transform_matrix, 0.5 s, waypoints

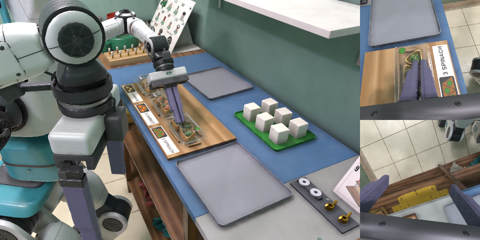R 341 -376 262, 0 0 -100, 0 100 0, 128. L 410 135 78, 33 -57 -75, -87 -49 -1, 4. Base. Camera 485 -688 616, -8 83 -55, 100 8 -1
right matrix: -1.000 0.002 0.002 0.341 0.002 1.000 0.000 -0.376 -0.002 0.000 -1.000 0.262; gripper: 0.128
left matrix: 0.363 -0.873 0.325 0.410 -0.660 -0.487 -0.572 0.135 0.658 -0.007 -0.753 0.078; gripper: 0.004
base: 0.000 0.000 0.000

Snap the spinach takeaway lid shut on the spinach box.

right matrix: -1.000 0.002 0.000 0.342 0.002 1.000 0.000 -0.376 0.000 0.000 -1.000 0.262
left matrix: 0.374 -0.873 0.312 0.393 -0.672 -0.487 -0.558 0.142 0.639 -0.001 -0.769 0.126; gripper: 0.054
